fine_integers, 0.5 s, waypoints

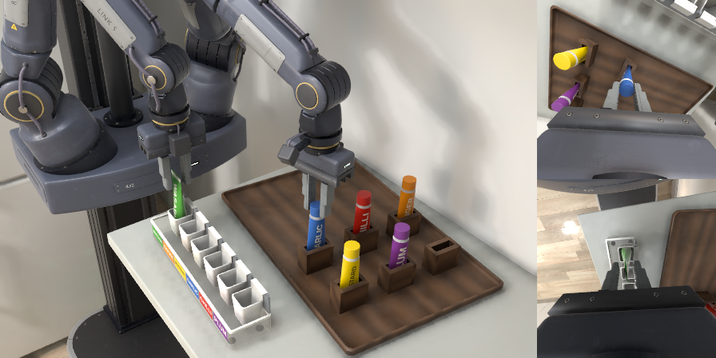R 305 -30 140, -2 0 -100, 5 100 0, 26. L 522 133 143, 0 0 -100, -97 -22 0, 25. Base. Camera 1215 -418 782, -70 45 -55, 55 83 -2
30460,-2986,14004,-834,-31225,57,2623,52232,13251,14286,24528,-19562,30,2453,0,0,0

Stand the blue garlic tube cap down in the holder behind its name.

33111,-5129,21698,-5507,-29609,-5182,2623,50668,11163,22336,23105,-18103,2322,2158,0,16,0
